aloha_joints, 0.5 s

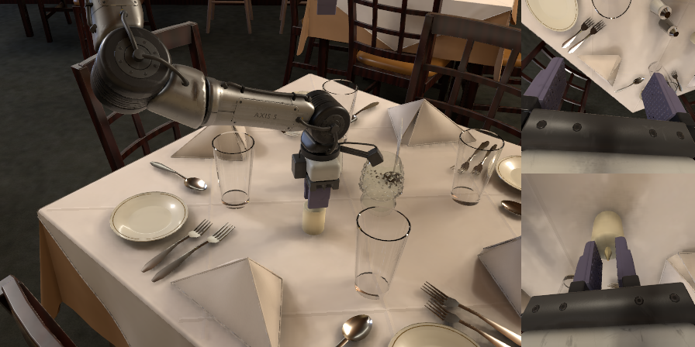R joints 14 45 -38 83 47 -73 11, 424 -397 840, 0 0 -100, 18 -98 0, 20. L joints 67 9 -82 97 68 -97 85, 447 -56 1109, 0 0 -100, 0 -100 0, 94. Torso joints 537. Camera 340 -1158 1429, -2 82 -58, 100 3 0
[1.176, 0.163, -1.426, 1.692, 1.191, -1.688, 1.478, 1.00, 0.251, 0.786, -0.658, 1.454, 0.812, -1.270, 0.195, 0.21, 0.537]

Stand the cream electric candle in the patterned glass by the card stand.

[1.176, 0.163, -1.425, 1.692, 1.191, -1.688, 1.478, 1.00, 0.251, 0.779, -0.661, 1.439, 0.809, -1.261, 0.189, 0.10, 0.537]
